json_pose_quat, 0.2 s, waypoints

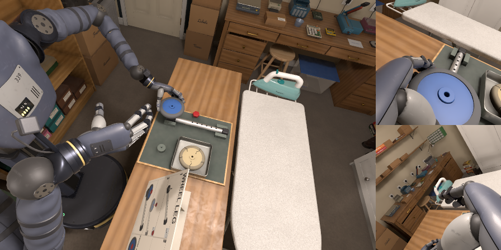R 440 -59 491, -2 96 -27, 100 4 7, 96, tips 15 -12 123, 21 106 124, 4 106 125, -13 107 122, -28 104 102. L 531 262 118, 41 -68 -61, -86 -51 0, 96, tips 15 18 120, 21 -115 119, 4 -113 121, -13 -106 122, -28 -105 102. Camera 576 -346 888, 5 55 -83, 99 8 11
{"right": {"position": [0.440, -0.059, 0.491], "rotation": [0.418, -0.537, -0.588, -0.437], "gripper": 0.096, "thumb": [0.015, -0.012, 0.123], "index": [0.021, 0.106, 0.124], "middle": [0.004, 0.106, 0.125], "ring": [-0.013, 0.107, 0.122], "little": [-0.028, 0.104, 0.102]}, "left": {"position": [0.531, 0.262, 0.118], "rotation": [0.221, 0.780, -0.441, 0.385], "gripper": 0.096, "thumb": [0.015, 0.018, 0.120], "index": [0.021, -0.115, 0.119], "middle": [0.004, -0.113, 0.121], "ring": [-0.013, -0.106, 0.122], "little": [-0.028, -0.105, 0.102]}}

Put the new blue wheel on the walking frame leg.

{"right": {"position": [0.439, -0.060, 0.491]}, "left": {"position": [0.533, 0.259, 0.114], "rotation": [0.221, 0.779, -0.441, 0.387], "thumb": [0.013, -0.008, 0.124], "index": [0.019, -0.090, 0.126], "middle": [0.005, -0.094, 0.124], "ring": [-0.012, -0.103, 0.123]}}
